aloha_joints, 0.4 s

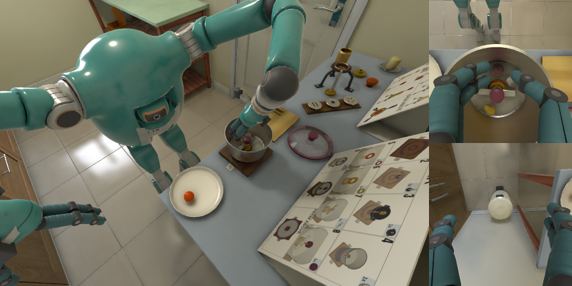R joints 10 127 30 100 -54 92 119, 427 -368 1053, 0 0 -100, 0 100 0, 126, tips 0 -75 146, 12 74 147, -12 74 147. L joints 137 60 -103 97 -47 90 144, 428 135 960, -40 1 -92, 5 100 -1, 29, tips 0 24 146, 12 -22 147, -12 -22 147. Torso joints 387. Base. Camera 683 -198 1422, -47 40 -79, 69 72 -5
[2.390, 1.052, -1.792, 1.696, -0.812, 1.579, 2.514, 0.23, 0.000, 0.024, 0.146, 0.012, -0.022, 0.147, -0.012, -0.022, 0.147, 0.179, 2.219, 0.516, 1.750, -0.946, 1.609, 2.070, 1.00, 0.000, -0.075, 0.146, 0.012, 0.074, 0.147, -0.012, 0.074, 0.147, 0.387, 0.000, 0.000, 0.000]

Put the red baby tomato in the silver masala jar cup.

[2.450, 0.901, -1.679, 1.550, -0.901, 1.748, 2.148, 0.23, 0.000, 0.023, 0.146, 0.012, -0.022, 0.147, -0.012, -0.023, 0.147, 0.179, 2.219, 0.516, 1.750, -0.946, 1.609, 2.070, 1.00, 0.000, -0.075, 0.146, 0.012, 0.074, 0.147, -0.012, 0.074, 0.147, 0.387, 0.000, 0.000, 0.000]
